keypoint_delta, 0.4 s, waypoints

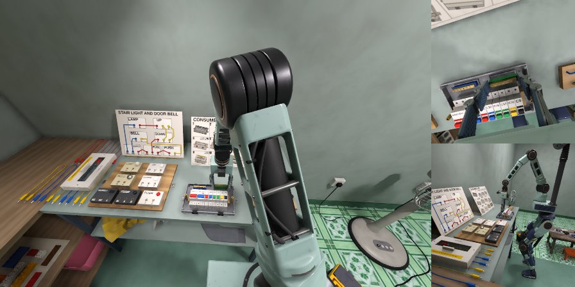R 27 632 423, 0 100 1, 100 0 -5, 69. Base. Camera 696, 0 65 76, 100 0 0

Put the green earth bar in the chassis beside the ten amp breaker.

R499517499511500501488500502 B500500500
